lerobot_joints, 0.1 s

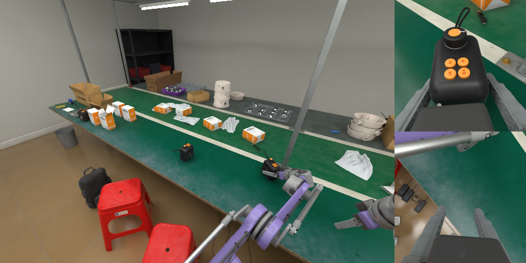R joints -39 41 69 6 62 -56, 502 306 247, 15 37 -92, 99 1 16, 46. L joints 31 67 94 -51 64 83, 550 746 47, -8 83 -56, 99 10 0, 80. Torso joints 220. Camera -24 89 769, 15 85 -51, 99 -17 0
{"right_j1.pos": -39.4, "right_j2.pos": 40.5, "right_j3.pos": 69.1, "right_j4.pos": 6.1, "right_j5.pos": 61.7, "right_j6.pos": -56.3, "right_grip.pos": 58, "left_j1.pos": 30.6, "left_j2.pos": 67.1, "left_j3.pos": 94.1, "left_j4.pos": -51.3, "left_j5.pos": 64.2, "left_j6.pos": 83.2, "left_grip.pos": 100, "t1.pos": 220.2}

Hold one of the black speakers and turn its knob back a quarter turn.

{"right_j1.pos": -39.4, "right_j2.pos": 40.5, "right_j3.pos": 69.1, "right_j4.pos": 6.1, "right_j5.pos": 61.7, "right_j6.pos": -56.3, "right_grip.pos": 58, "left_j1.pos": 29.7, "left_j2.pos": 64.5, "left_j3.pos": 97.9, "left_j4.pos": -51.4, "left_j5.pos": 63.4, "left_j6.pos": 82.7, "left_grip.pos": 100, "t1.pos": 220.1}
